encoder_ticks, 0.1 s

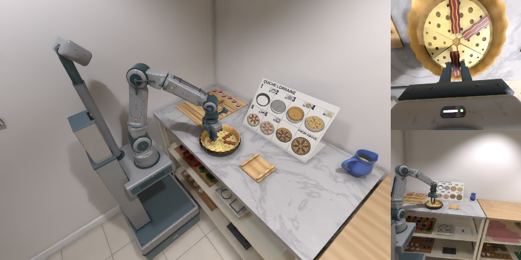R joints 7 11 -36 113 8 58 -46, 383 -259 67, 1 1 -100, -1 -100 -1, 21. Torso joints 376. Base. Camera -109 -882 820, 40 64 -65, 80 -60 -10
2132,2174,1644,3334,2144,2712,1520,21,376,0,0,2048

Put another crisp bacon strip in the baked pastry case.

2140,2171,1639,3338,2142,2710,1509,18,376,0,0,2048
